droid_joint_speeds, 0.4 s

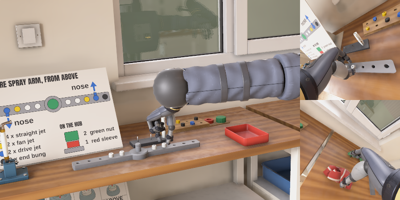R joints 87 40 -62 108 -118 98 -122, 559 -155 1052, 0 0 -100, 100 0 0, 96, tips 15 -12 123, 21 106 124, 4 106 125, -13 107 122, -28 104 102. L joints 73 85 -86 107 49 -62 70, 497 506 843, 0 0 -100, -81 -58 0, 12, tips 15 -29 124, 15 -66 125, 7 -45 63, -10 -42 56, -22 -42 51. Torso joints 615. Base. Camera -806 761 1314, 96 -16 -24, -18 -98 -6

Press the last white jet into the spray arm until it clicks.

[0.00, 0.00, 0.00, 0.00, 0.00, 0.00, 0.00, 0.00, 0.000, 0.000, 0.000, 0.000, 0.000, 0.000, 0.000, 0.000, 0.000, 0.000, 0.000, 0.000, 0.000, 0.000, 0.000, 0.02, -0.06, 0.04, -0.18, 0.08, 0.03, -0.15, 0.89, 0.000, 0.000, 0.000, 0.000, 0.003, 0.000, 0.000, 0.002, 0.018, 0.000, 0.001, 0.012, 0.000, 0.002, 0.011, 0.000, 0.000, 0.000, 0.000]
